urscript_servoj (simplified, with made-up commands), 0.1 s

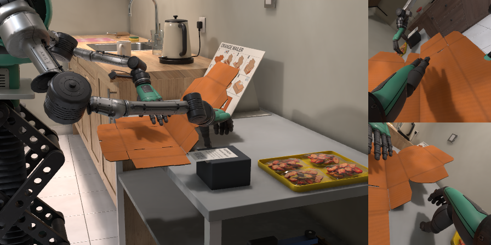R joints 24 44 -26 78 99 -40 -62, 568 -248 832, 29 29 -91, 65 64 41, 60, tips 15 9 125, 21 84 125, 4 84 125, -12 85 122, -27 87 109. L joints 47 42 -65 94 83 -53 -47, 443 64 813, 2 -4 -100, -12 99 -4, 29, tips 56 -104 74, 27 -143 97, 4 -153 102, -18 -145 97, -40 -123 85. Torso joints 299. Base. Camera 35 -1487 1249, 32 91 -26, 94 -33 0
right: servoj([0.4266, 0.7664, -0.4541, 1.3648, 1.7316, -0.6968, -1.0855])
right: rq_move(95)
right: set_thumb([0.015, 0.009, 0.125])
right: set_index([0.021, 0.084, 0.125])
right: set_middle([0.004, 0.084, 0.125])
right: set_ring([-0.012, 0.085, 0.122])
right: set_little([-0.027, 0.087, 0.109])
left: servoj([0.8197, 0.7282, -1.1286, 1.6448, 1.4498, -0.9280, -0.8270])
left: rq_move(177)
left: set_thumb([0.056, -0.104, 0.074])
left: set_index([0.027, -0.143, 0.097])
left: set_middle([0.004, -0.153, 0.102])
left: set_ring([-0.018, -0.145, 0.097])
left: set_little([-0.040, -0.123, 0.085])
set_torso([0.299])
set_base([0.000, 0.000, 0.0000])

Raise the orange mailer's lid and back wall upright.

right: servoj([0.4266, 0.7654, -0.4535, 1.3635, 1.7327, -0.6972, -1.0878])
right: rq_move(94)
right: set_little([-0.027, 0.087, 0.110])
left: servoj([0.8873, 0.6562, -1.1240, 1.4861, 1.5627, -1.0762, -1.0516])
left: set_thumb([0.055, -0.104, 0.074])
left: set_ring([-0.017, -0.145, 0.098])
